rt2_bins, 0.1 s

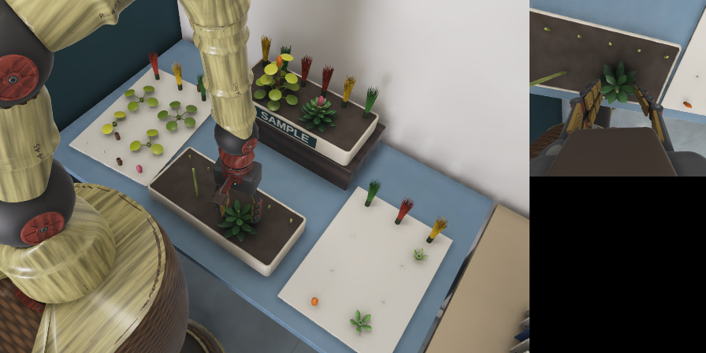R 380 -85 123, 0 0 -100, 25 -97 0, 67. Base. Camera -54 -436 1053, 48 32 -82, 58 -81 3

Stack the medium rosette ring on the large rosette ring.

0 128 128 125 128 128 128 96 128 128 128
